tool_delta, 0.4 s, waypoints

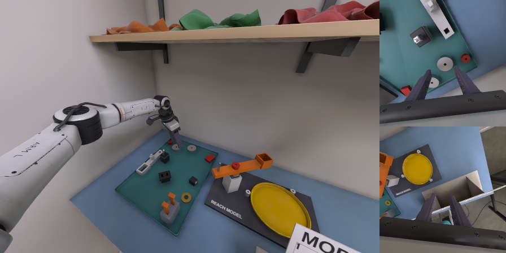R 368 206 65, 0 100 0, 52 -1 -86, 40. L -74 463 563, 20 97 13, -56 1 83, 66. Base. Camera 530, 0 54 84, 100 0 0

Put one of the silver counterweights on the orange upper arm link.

R500500500 L504508511497499492500 B500500500
